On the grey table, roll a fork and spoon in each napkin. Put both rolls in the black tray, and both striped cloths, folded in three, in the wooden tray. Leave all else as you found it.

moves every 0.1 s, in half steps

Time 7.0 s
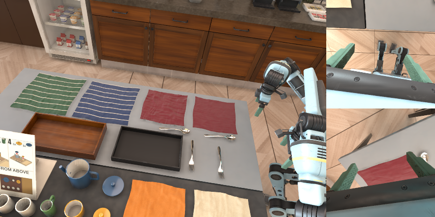C547 R648719469500600500470500405110e696686525 L645697379499600500530500595110e638680312

hold
B500499500
B501497501
B501494502
B502491503
B503488504
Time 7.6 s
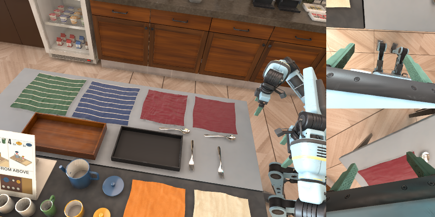C547 R648719470500600500471500404110e695686528 L645697381499600500530500596110e639680314

B504485505
B504483505
B504480506
B505478507
B506475508
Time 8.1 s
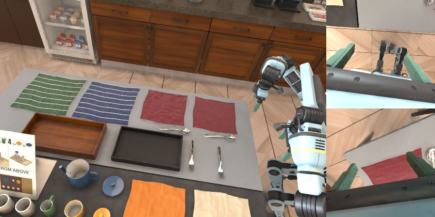C547 R647719478500600500473500404110e693686537 L646697389499600500527500596110e641680322

B506473508
B507471509
B507469510
B508467510
B508466511
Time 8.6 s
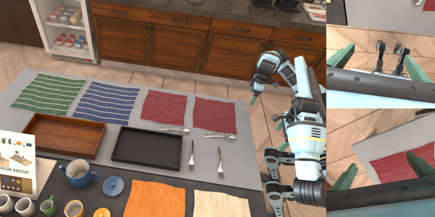C547 R645719492500600500476500403110e689686551 L648697402499600500524500597110e645680335

B508465511
B509464512
B509463512
B509462512
B509461512
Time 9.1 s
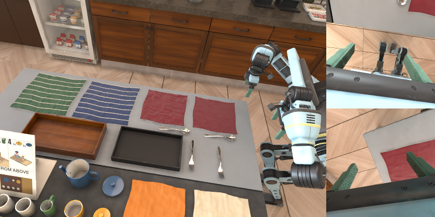C547 R642719508501600500481500402110e683686569 L649698419499600500519500598110e649680351

B509461512
B509461512
B509462512
B509462512
B509463512
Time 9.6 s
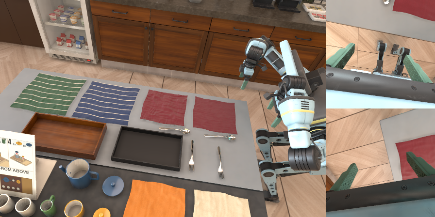C547 R638719524501600500485500401110e677686588 L649697436499600500515500599110e653680368

B509464512
B509465511
B508466510
B507467510
B507469510
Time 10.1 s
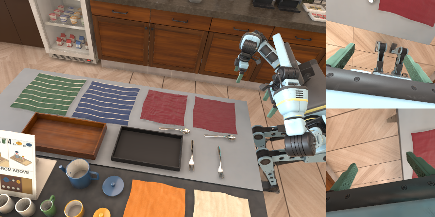C547 R634719539501600500489500401110e670686604 L649698452499600500511500599110e655680384

B507471509
B507473508
B506476508
B505478507
B504480506
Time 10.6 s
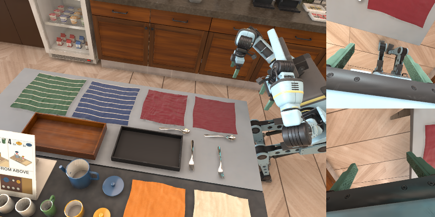C547 R630719550501600500493500400110e664686617 L648698463499600500507500600110e656680396

B504483506
B503486505
B503488504
B502491503
B501494502
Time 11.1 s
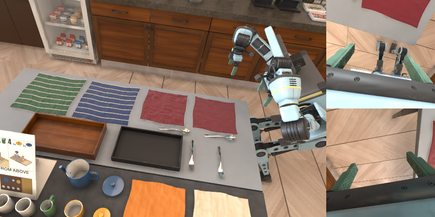C547 R628719556501600500494500400110e661686623 L647697469499600500506500600110e657680402

hold
B500499501
B500498503
B501495507
B501492512
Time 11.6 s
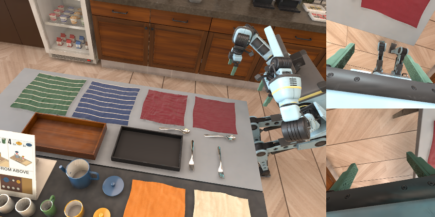C547 R628719556500600500495500400110e660686623 L648697469499600500505500600110e658680402

B501490516
B501487519
B501485522
B501483526
B501481530
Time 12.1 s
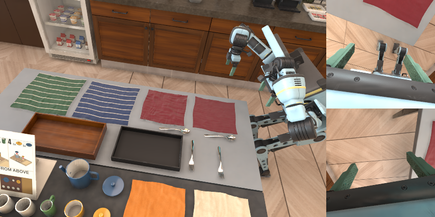C547 R624719554501600500503500400110e651686624 L651697469499600500497500600110e667680403

B501479533
B502477536
B502475539
B502473542
B502471544
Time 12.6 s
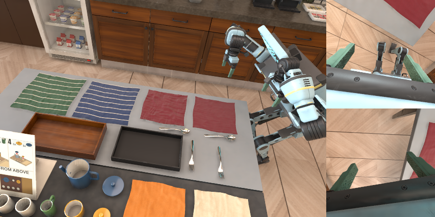C547 R619719549501600500518500402110e635686622 L657698469499600500482500598110e683680406

B503469547
B503468550
B503467552
B503466553
B504464555
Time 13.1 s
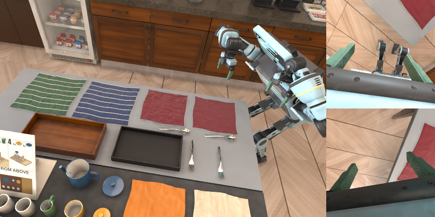C547 R613719542500600500536500407110e614686616 L666697471499600500464500593110e703680414

B504463557
B504462559
B504462559
B504462559
B504461560
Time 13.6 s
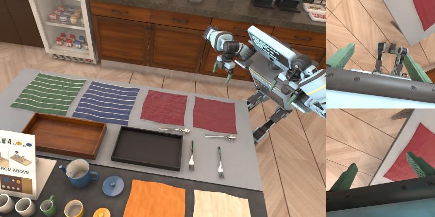C547 R607719532500600500556500417110e592686605 L675697474499600500444500583110e723680427

B504461561
B504461561
B504461560
B504461560
B503462560
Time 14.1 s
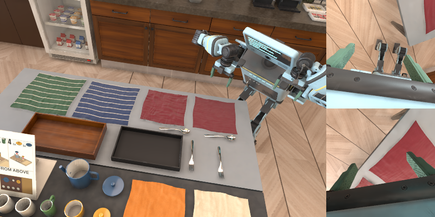C547 R603719521500600500574500433110e572686588 L683697481499600499426500567110e741680446

B503462559
B504463558
B504464556
B504464555
B503466553
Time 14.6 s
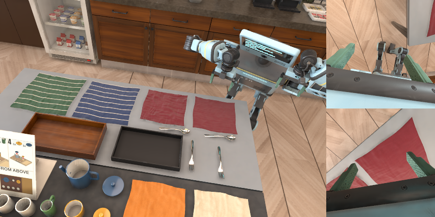C547 R603719509500600501587500451110e557686568 L689698488499600499413500549110e754680467

B503467551
B503468549
B503470547
B502472544
B502474541
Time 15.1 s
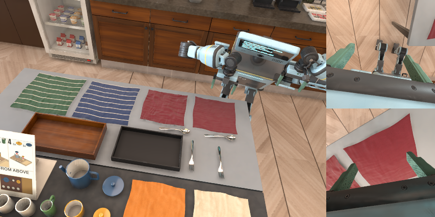C547 R604719500500600501595500468110e549686549 L693698495500600499405500532110e760680486

B502475538
B502477535
B501479532
B501482529
B501484525
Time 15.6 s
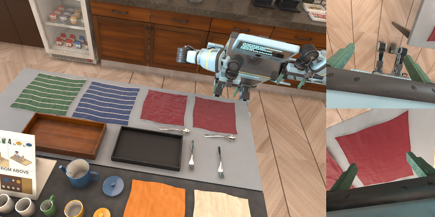C547 R606719494500600501598500481110e545686535 L695697500500600499402500520110e763680501

B501486522
B501488518
B501491514
B500493510
B500496507
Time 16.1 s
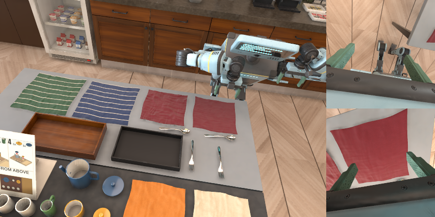C547 R607720490500600501599500487110e543686528 L696698503500600499401500513110e763680508

hold
B501497501
B504493500
B508487500
B511481500
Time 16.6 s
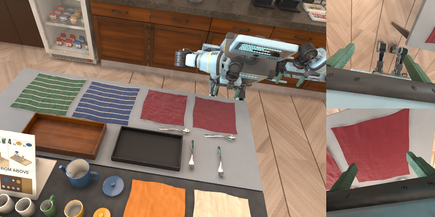C547 R605719489500600500599500488110e540686526 L693697502500600499401500513110e760680507

B514476501
B517473501
B518470501
B520467501
B521465501
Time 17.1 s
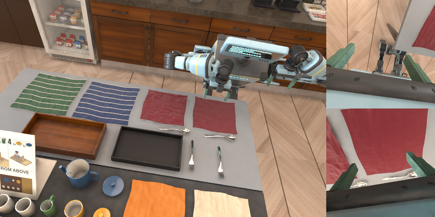C547 R589719481500600500599500488110e524686518 L677698495500600499401500512110e744680500

B521465500
B520466500
B519467501
B518470501
B516473501
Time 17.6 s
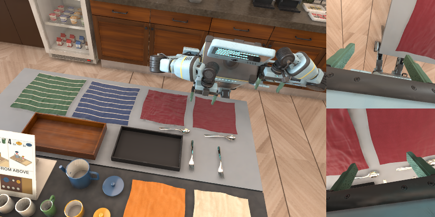C547 R569719473500600501599500488110e504686509 L657697486500600499401500512110e725680492

B514477500
B511482500
B508487500
B504493501
hold
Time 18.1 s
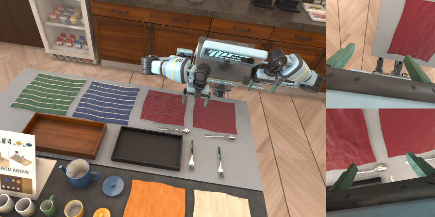C547 R559720468500600501599500488110e495686505 L647698481500600499401500512110e715680487

hold
hold
hold
hold
hold
